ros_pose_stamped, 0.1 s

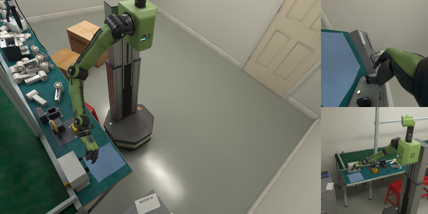R 438 -580 848, 41 -48 -77, 91 25 32, 17, tips 14 24 124, 15 69 126, 6 43 74, -10 40 66. Camera 924 -677 1892, -41 50 -76, 64 76 15
pose: {position: {x: 0.4382, y: -0.5802, z: 0.8484}, orientation: {x: 0.610, y: 0.718, z: -0.056, w: 0.331}}
gripper: {position: 0.0173}
thumb: {thumb_x: 0.0144, thumb_y: 0.0238, thumb_z: 0.1245}
index: {index_x: 0.0154, index_y: 0.0686, index_z: 0.1256}
middle: {middle_x: 0.0064, middle_y: 0.0434, middle_z: 0.0740}
ring: {ring_x: -0.0101, ring_y: 0.0398, ring_z: 0.0663}

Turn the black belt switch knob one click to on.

pose: {position: {x: 0.4294, y: -0.5507, z: 0.8825}, orientation: {x: 0.607, y: 0.735, z: -0.073, w: 0.294}}
gripper: {position: 0.0161}
thumb: {thumb_x: 0.0147, thumb_y: 0.0252, thumb_z: 0.1245}
index: {index_x: 0.0148, index_y: 0.0684, index_z: 0.1256}
middle: {middle_x: 0.0061, middle_y: 0.0436, middle_z: 0.0736}
ring: {ring_x: -0.0101, ring_y: 0.0398, ring_z: 0.0664}
